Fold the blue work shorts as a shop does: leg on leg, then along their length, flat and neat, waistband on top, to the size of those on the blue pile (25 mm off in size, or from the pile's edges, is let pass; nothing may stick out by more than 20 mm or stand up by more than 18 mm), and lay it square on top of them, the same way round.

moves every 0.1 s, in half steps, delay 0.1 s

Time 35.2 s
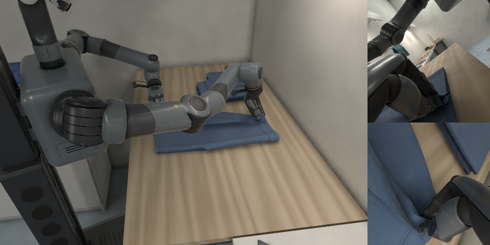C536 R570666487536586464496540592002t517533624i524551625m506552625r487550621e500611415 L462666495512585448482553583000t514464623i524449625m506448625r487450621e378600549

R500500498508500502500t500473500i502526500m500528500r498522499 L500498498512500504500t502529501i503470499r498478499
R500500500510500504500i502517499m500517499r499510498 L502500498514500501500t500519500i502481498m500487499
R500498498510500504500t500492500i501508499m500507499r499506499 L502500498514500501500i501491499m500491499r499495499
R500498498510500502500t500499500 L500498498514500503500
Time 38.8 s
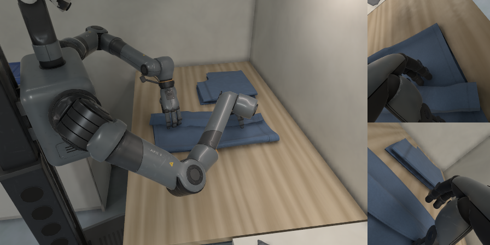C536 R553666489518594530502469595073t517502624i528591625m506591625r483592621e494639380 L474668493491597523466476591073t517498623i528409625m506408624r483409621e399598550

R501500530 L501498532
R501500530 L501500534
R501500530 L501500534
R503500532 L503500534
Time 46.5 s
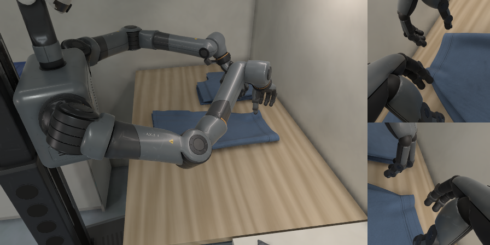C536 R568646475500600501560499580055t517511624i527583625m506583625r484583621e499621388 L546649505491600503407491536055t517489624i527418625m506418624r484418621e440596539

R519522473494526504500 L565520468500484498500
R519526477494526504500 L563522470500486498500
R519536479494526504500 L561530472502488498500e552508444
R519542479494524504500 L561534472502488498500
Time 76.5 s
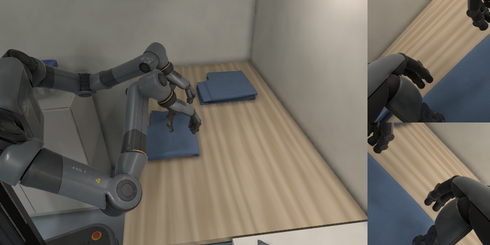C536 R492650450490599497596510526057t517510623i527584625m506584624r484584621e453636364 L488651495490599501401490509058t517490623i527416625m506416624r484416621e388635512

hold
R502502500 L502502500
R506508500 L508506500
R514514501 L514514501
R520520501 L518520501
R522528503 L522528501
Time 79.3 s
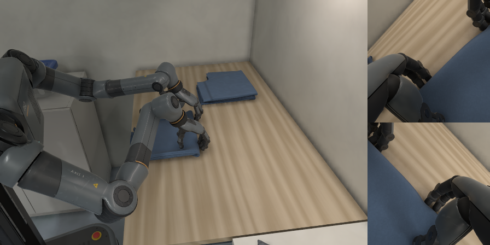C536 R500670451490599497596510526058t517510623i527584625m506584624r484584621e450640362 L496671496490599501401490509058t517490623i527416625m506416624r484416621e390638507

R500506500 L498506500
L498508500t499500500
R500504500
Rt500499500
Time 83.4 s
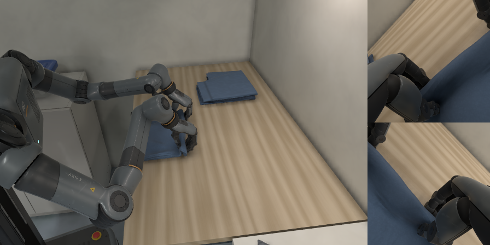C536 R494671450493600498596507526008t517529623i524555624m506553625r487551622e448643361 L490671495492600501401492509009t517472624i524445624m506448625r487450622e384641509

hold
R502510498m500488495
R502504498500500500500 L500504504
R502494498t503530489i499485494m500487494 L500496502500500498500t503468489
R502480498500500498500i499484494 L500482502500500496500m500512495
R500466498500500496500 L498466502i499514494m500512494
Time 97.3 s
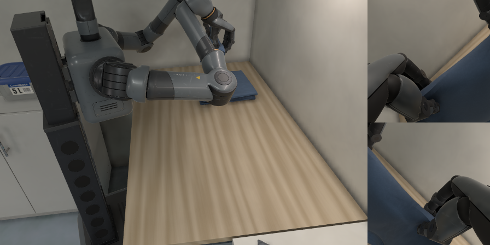C536 R534602519500600500596500529006t518530624i524554625m506552627r487550622e522601435 L529603564500600500400500505006t517470624i524447624m506449626r487451621e442616587

hold
hold
hold
hold
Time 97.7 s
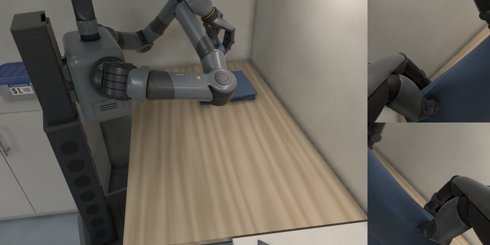C536 R534602519500600500596500529006t518530624i524554625m506552627r487550622e522601435 L528603564500600500400500505006t517470624i524447624m506449626r487451621e442616587

hold
hold
hold
hold
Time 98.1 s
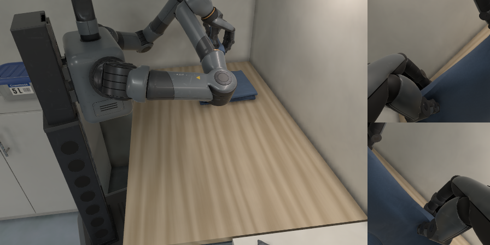C536 R534602519500600500596500529006t518530624i524554625m506552627r487550622e522601435 L528603564500600500400500505006t517470624i524447624m506449626r487451621e442616587

hold
hold
hold
hold
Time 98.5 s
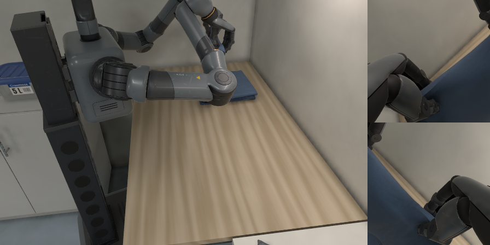C536 R534602519500600500596500529006t518530624i524554625m506552627r487550622e522601435 L528603564500600500400500505006t517470624i524447624m506449626r487451621e442616587

hold
hold
hold
hold
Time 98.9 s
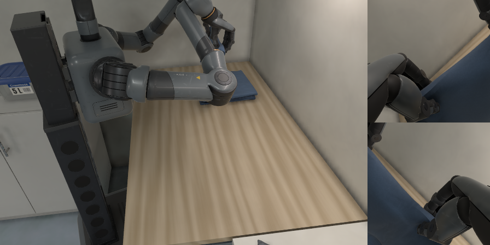C536 R534602519500600500596500529006t518530624i524554625m506552627r487550622e522601435 L529603564500600500400500505006t517470624i524447624m506449626r487451621e442616587

hold
R496500500 L496500502
R490500504e502488498 L490502504
R484500509e504478496 L484502509
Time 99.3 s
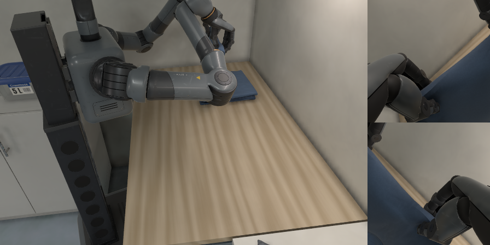C536 R534602520500600500596500529006t518530624i524554625m506552627r487550622e522601435 L528603564500600500400500505006t517470624i524447624m506449626r487451621e442616587

R482502511e502480502 L480502513e477494517
R479504515500498500500e502480504 L477504517e465488525
R475504517e502472504 L475504519500498500500e467494519
R473504517e502468504 L473504519
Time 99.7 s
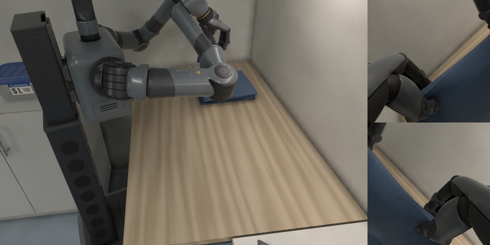C536 R529603523501600500595500530006t518530624i524554625m506552627r487550622e522597436 L524604567500600500400500505006t517470624i524447624m506449626r487451621e437616590

R473504517e502464508 L473504517
R473504517e500464506 L473504517
R475504517e500466506 L473504517
R473504519500498502500e498468510 L471504519
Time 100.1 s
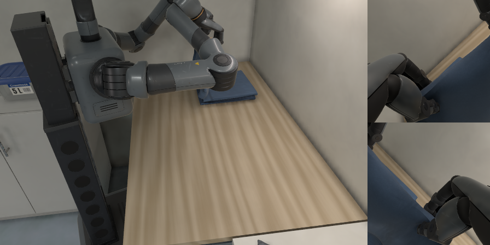C536 R524604527501600500595499530006t518530624i524554625m506552627r487550622e523589437 L518605571501600500400501504006t517470624i524447624m506449626r487451621e431618592

R473504517e498468508 L471504519
R475504517e496466510 L473504519500498500500
R475504517e494462510 L475506517e466496511
R475504517500498500500e494462512 L473504517e457484518
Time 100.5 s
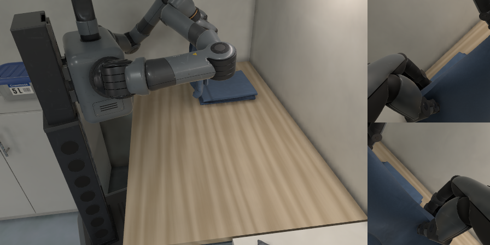C536 R518606531500600500595500530006t518530624i524554625m506552627r487550622e522582439 L512607575501600500400501504006t517470624i524447624m506449626r487451621e425620593

R473504517e492464512 L473502517e460490513
R473504517e491464516 L473504517
R475504517e491466514 L473506517500498502500
R479504515e493478514 L477504517
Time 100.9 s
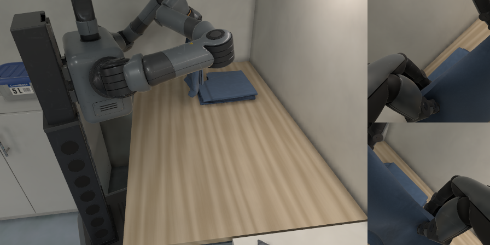C536 R512607535500600500595500531006t518530624i524554625m506552627r487550622e521574442 L506608579501600500400501503006t517470624i524447624m506449626r487451621e416618596

R480502513 L480502513
R484500509 L484502509
R490500506 L490500506
R496500502 L496500504
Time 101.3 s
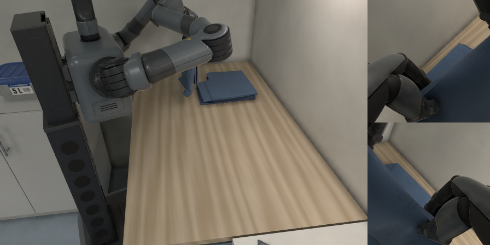C536 R508607538500600500595500531006t518530624i524554625m506552627r487550622e519571446 L501609582500600500400500503006t517470624i524447624m506449626r487451621e412620596

hold
hold
hold
hold
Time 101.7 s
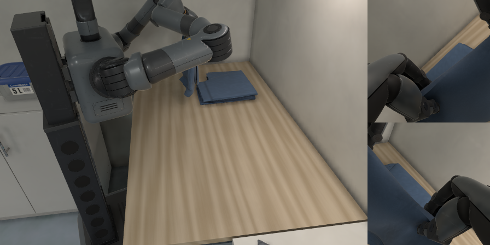C536 R508608538500600500595500531006t518530624i524554625m506552627r487550622e519571446 L501609582500600500400500503006t517470624i524447624m506449626r487451621e412620596

hold
hold
hold
hold
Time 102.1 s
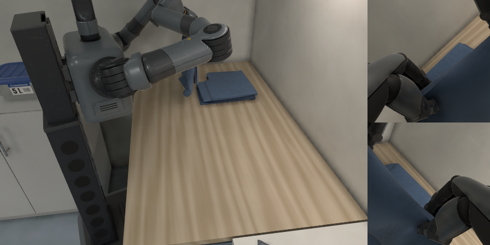C536 R508608538500600500595500531006t518530624i524554625m506552627r487550622e519571446 L501609582500600500400500502006t517470624i524447624m506449626r487451621e412620596

hold
hold
hold
hold
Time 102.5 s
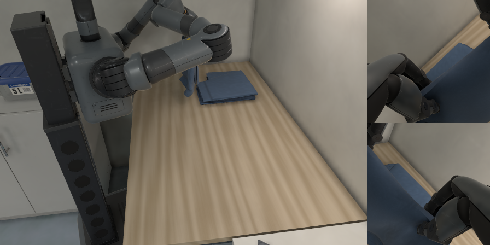C536 R508608538500600500595500531006t518530624i524554625m506552627r487550622e519571446 L501609582500600500400500502006t517470624i524447624m506449626r487451621e412620596

hold
hold
hold
R502504500 L500504500
R504512500 L502512500
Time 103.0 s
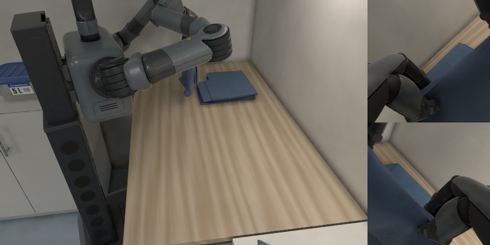C536 R508608538500600500595500531006t518530624i524554625m506552627r487550622e519571446 L501609582500600500400500502006t517470624i524447624m506449626r487451621e412620596

R508518500 L508518500
R512522502 L514522501
R518526503 L518528503
R522530503 L522532505
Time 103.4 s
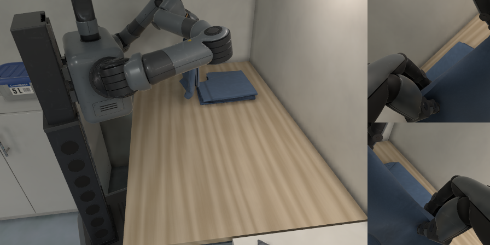C536 R510611538500600500595500531006t518530624i524554625m506552627r487550622e520573446 L503612582500600500400500502006t517470624i524447624m506449626r487451621e411621596

R526532503 L526530505
R530528503 L528526503
R530526503 L530526503
R530526503 L530526503
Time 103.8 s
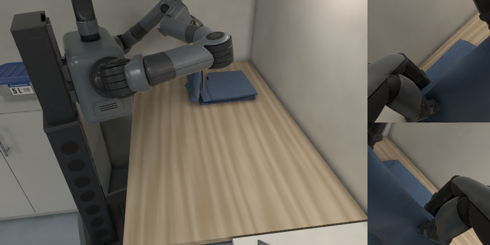C536 R516618539500600500595500531006t518530624i524554625m506552627r487550622e521577445 L509619584500600500400500502006t517470624i524447624m506449626r487451621e413623595

R530526503502498500500 L530524505
R530526503 L530524505
R532526503 L530526505
R532526503e502508496 L530526505
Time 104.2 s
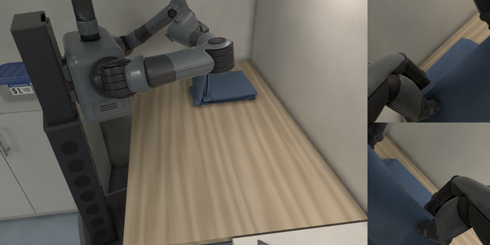C536 R522624540500600500595500532006t518530624i524554625m506552627r487550622e521580443 L516625584500600500400500503006t517470624i524447624m506449626r487451621e416624594

R530526505e500502500 L530526505
R528526505e500508502 L530526505
R530526503 L530528505
R530526503 L530526505
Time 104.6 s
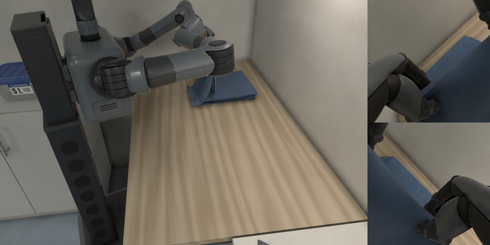C536 R529630542500600500595500532006t518530624i524554625m506552627r487550622e522582443 L523631586499600500400499503006t517470624i524447624m506449626r487451621e420625592

R530528503 L530526503
R530528503 L530526505
R530526505 L528526505
R530526505 L530526505
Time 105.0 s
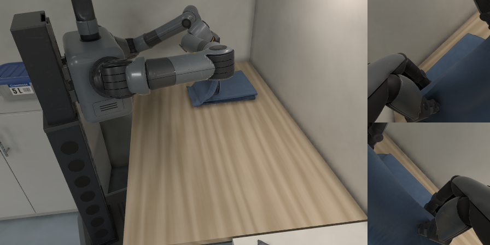C536 R536637542500600500595500532006t518530624i524554625m506552627r487550622e522585443 L530638587500600500400500503006t517470624i524447624m506449626r487451621e424626590

R530526503 L530526505
R530526503500500500500 L530526503500500500500
R530526505 L530526505
R530526505 L530526505500500500500
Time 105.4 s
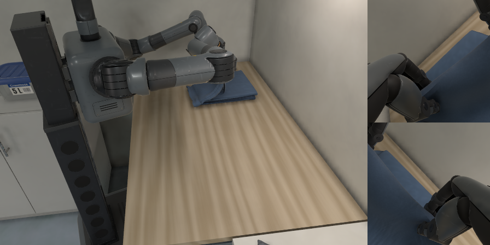C536 R543643543500600500595500532006t518530624i524554625m506552627r487550622e522589444 L536644587499600500400499503006t517470624i524447624m506449626r487451621e429627588

R528528503500500502500 L530526505
R528526503 L528526505500500500500
R528522503e498504506 L526522503
R524518503 L522518503
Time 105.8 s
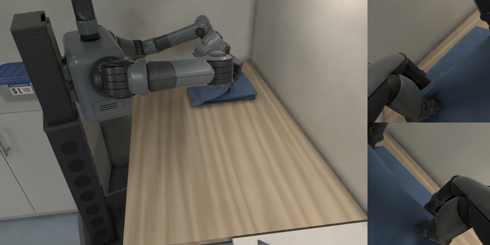C536 R550649544498600500595502532006t518530624i524554625m506552627r487550622e521592445 L543650589499600500400499503006t517470624i524447624m506449626r487451621e434627586

R516512503 L516514503500500500500
R510510502500500500500 L510508502
R506504500 L506504500
hold
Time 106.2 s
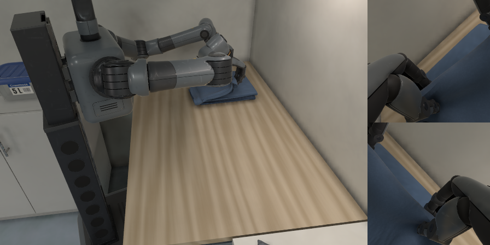C536 R554652545498600500595502532006t518530624i524554625m506552627r487550622e521593447 L547653589498600500400498503006t517470624i524447624m506449626r487451621e438627584

hold
hold
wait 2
R504502500 L502502502
R506504500 L506504502500500502500
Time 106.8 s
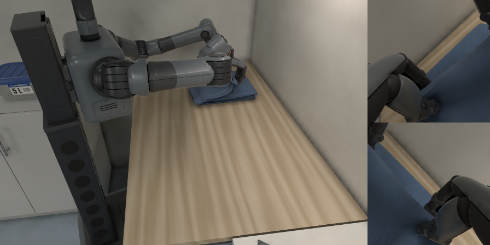C536 R554652545498600500595502532006t518530624i524554625m506552627r487550622e521593447 L547653589499600500400499503006t517470624i524447624m506449626r487451621e438627584

R510508502 L510508502
R514512501 L514510501
R516514503498500502500 L518514503
R520516503 L520516505
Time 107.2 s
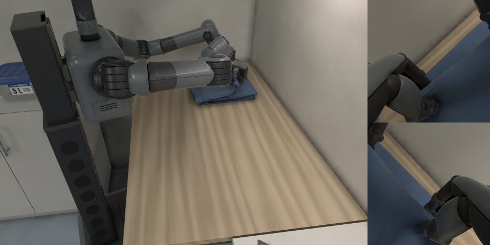C536 R557655545498600499595502532006t518530624i524554625m506552627r487550622e521594448 L550656590498600500400498503006t517470624i524447624m506449626r487451621e440626583

R520516503 L522514505
R520516503 L522514503502500502500
R522514505 L522514503
R522514503500500502500 L522514503
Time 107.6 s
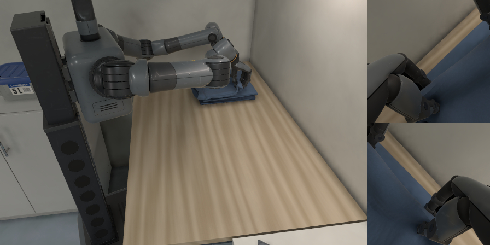C536 R561658546497600499595503532006t518530624i524554625m506552627r487550622e520596450 L555659590497600500400496503006t517470624i524447624m506449626r487451621e445625580

R522514503 L522514505500500502500
R520514505 L524512505
R520512503500500500500 L522512505
R518510503 L518512503500500500500
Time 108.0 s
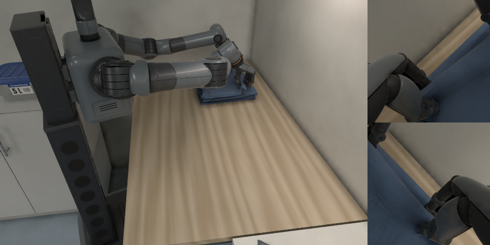C536 R566661547496600499595504532006t518530624i524554625m506552627r487550622e519598453 L560662591495600500400495503006t517470624i524447624m506449626r487451621e450622577

R514510503 L514510503
R512512502498500502500 L512510504
L510510502500500500500
hold
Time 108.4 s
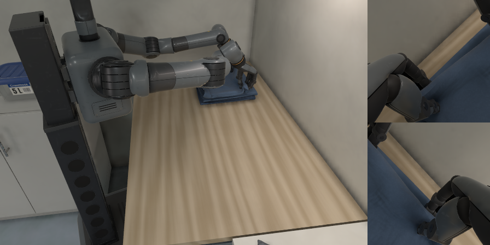C536 R567661548495600498594506532006t518530624i524554625m506552627r487550622e518599455 L562662592495600500400495502006t517470624i524447625m506449626r487451621e454620575

hold
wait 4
R504500500t502530489i499484493m500489494r500499499 L502500502t503470489i499514494m500510494r500500501
R502492500t500513496i500500499m500504498r499512502 L500492500t501487496i500499499m500495499r499487503
R502492500t499486500i502518501m500524500r497530502 L500492500t499514501i502481502m500476502r497469502
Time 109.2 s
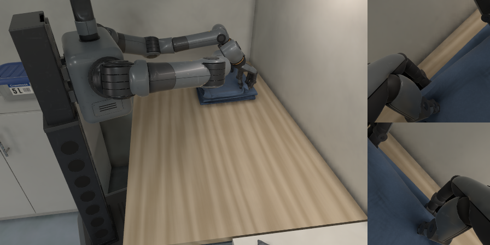C536 R567661548494600498594506532006t518530624i524554625m506552627r487550622e518598455 L562662592495600500400495503006t517470624i524447625m506449626r487451622e454620575

Rt499471500i503536500m500537498r497537499 Lt499528500i503470501m500466500r496461499
Rt499469499i503533498m500532497 Lt500531499i503467499m500472498r498473497
R498498502t500482499m500517498r499512497 L498500500t500518499i502479498m500487498
Rt500495499i501506499r500505498 Lt500505499i501492499m500492498r500496499
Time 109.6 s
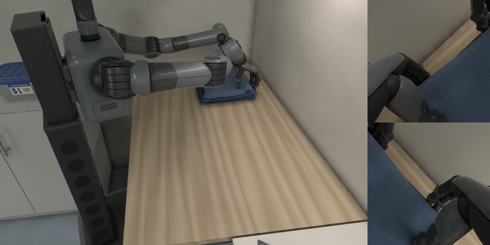C536 R568660548495600498595506532063t517507624i527586626m506586625r484587623e518598455 L562661592495600500400495503060t517493625i527417626m506417626r484413622e454620575

Rr500502499
R498498500t500501500i500499501 L500496500
R498494500i500499500 L500494500
R500492500 L500492500
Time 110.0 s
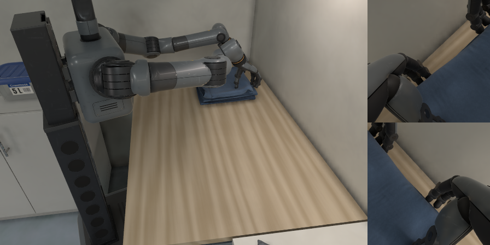C536 R568660548495600498595506532074t517502624i528592625m506592625r483591621e518598455 L562661592495600500400495503073t517498624i528409625m506409624r483409621e454620576

R502494500 L502494500
R506496498 L504496498
R506496500e500490502 L506496498
R506496500 L506496500
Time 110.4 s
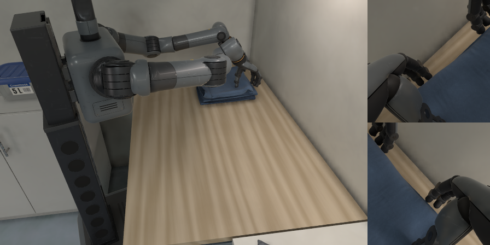C536 R568659548495600498595506532073t517502624i528591625m506592625r483591621e518597455 L562660592495600500400495503073t517498624i528409625m506409624r483409621e454619575

R506498500 L504498500
R504500500 L504498500
R504500502 L506498502
R506498502 L506498502
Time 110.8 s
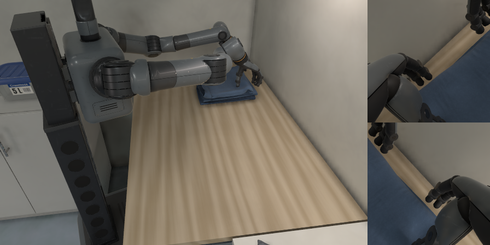C536 R569658548495600498595506532073t517502624i528591625m506592625r483591621e518596456 L564659592495600500400495503073t517498624i528409625m506409624r483409621e456618575

R506498502 L506500502
R504500502 L506500500
R504500500 L506500500
R504498500
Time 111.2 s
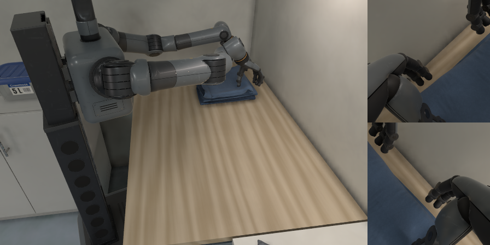C536 R571658548495600498595506532073t517502624i528591625m506592625r483591621e517596457 L565659592495600500400495502073t517498624i528409625m506409624r483409621e457617574

hold
hold
hold
R498488498 L498486502500502500500
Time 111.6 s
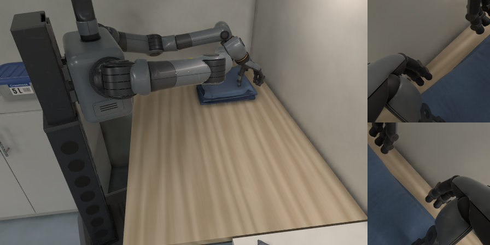C536 R571658548495600498595506532073t517502624i528591625m506592625r483591621e517596457 L566659592495600500400495503073t517498624i528409625m506409624r483409621e458617573

R494474496500498500500 L494472502
R486458495500496500500 L484458503500504500500
R474450491500494500500 L470450505500506500500
R455450484500490500500 L452448510500510500500
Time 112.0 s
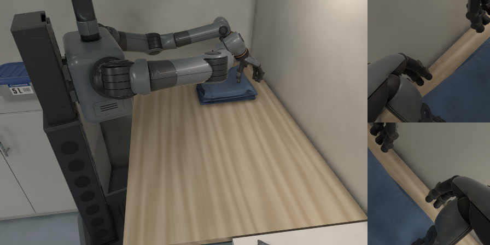C536 R569651548495600498594506534073t517502624i528591625m506592625r483591621e519594454 L563652593495600501400495505073t517498624i528409625m506409624r483409621e456616575

R439454474500488500500e518472447 L436454510500512502500
R431462468500488500500 L426462511498512502500
R427468467500490502500 L422468511498510500500
R423476467500490502500e506478452 L422474511500510500500
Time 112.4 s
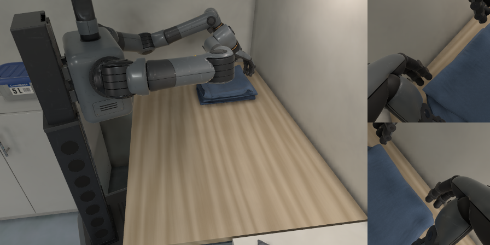C536 R553641541496600498590505543073t517502624i528591625m506592625r483591621e522588440 L547642596495600501401495514073t517498624i528409625m506409624r483409621e442619586

R421482467498490502500 L420482509500510502500e433510532
R419490467498490502500 L420490507498512502500
R419496469500488502500 L420496505498512500500
R419504469500488502500 L420504503498512500500
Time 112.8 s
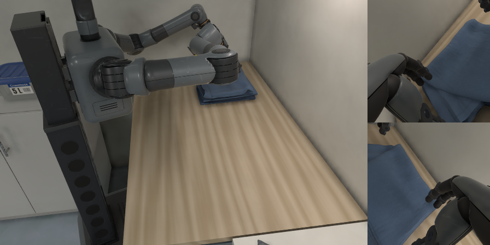C536 R536638534496600498586505550073t517502624i528591625m506592625r483591621e523584431 L529639597496600501403495522073t517498624i528409625m506409624r483409621e427622592

R421504471498488502500 L424504501500514502500
R429508475498488502500 L432508500500512502500
R439510480500490500500 L444510500498510502500
R455510486500492500500 L458510500498508502500
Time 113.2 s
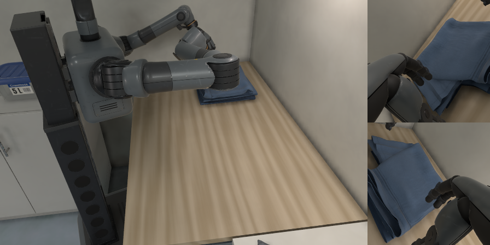C536 R520640528496600497582505557073t517502624i528591625m506592625r483591621e523585426 L514641597495600502405495531073t517498624i528409625m506409624r483409621e413624594

R470508489 L472508499
R484506495498498502500 L486504499500502500500
R496502498
hold
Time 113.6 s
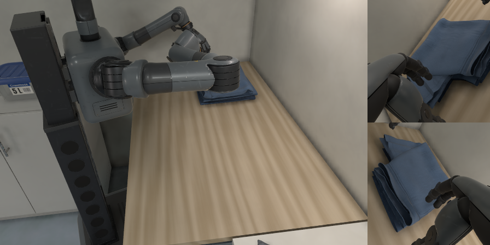C536 R516641527496600497580505559073t517502624i528591625m506592625r483591621e523586426 L510641597496600502406495533073t517498624i528409625m506409624r483409621e409625594

hold
Lt505498501i500497499m500499500
Lt530482500i501486497m500489501r500496500
Lt552456488i504465486m500470498r499484499
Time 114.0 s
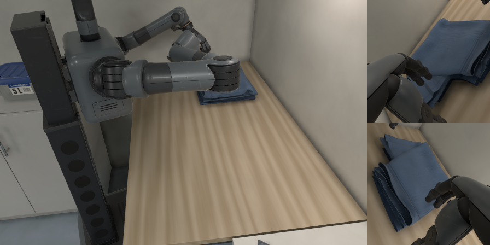C536 R516641527496600497580506559073t517502624i528591625m506592625r483591621e523586426 L510642597495600502406495533073t521497624i528407624m506408624r483409621e409625594

L500500500t550433469i504461480m500457489r497466491
Lt518425456i503471481m500455479r496461483
Lt488441463i502486488m500475485r497472484
Lt482468480i501492492m500490491
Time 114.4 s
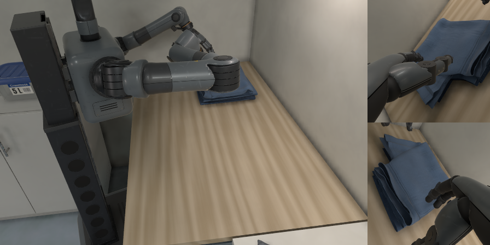C536 R516641527496600497580506559073t517502624i528591625m506592625r483591621e523586426 L510642597495600502406495533042t577419587i532365604m506356610r480370610e409625594

Li501494494m500494493r499491491
Lt493495498r499493493
Rt505503501i500503500
Rt531520500i501512498m500509500r500504500 Lr500498498
